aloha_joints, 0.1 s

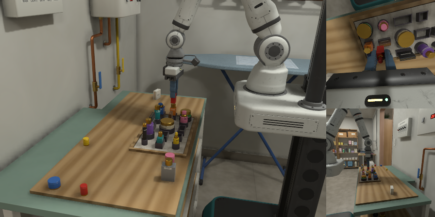R joints -3 23 136 -1 21 12, 416 20 152, 0 0 -100, 13 99 0, 18. Torso joints 527. Base. Camera 237 1168 544, 18 -91 -37, -98 -20 2
[-0.058, 0.409, 2.378, -0.010, 0.360, 0.201, 0.17, 0.527, 0.000, 0.000, 0.000]

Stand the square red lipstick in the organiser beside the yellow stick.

[-0.223, 0.436, 2.407, -0.010, 0.304, 0.323, 0.14, 0.527, 0.000, 0.000, 0.000]
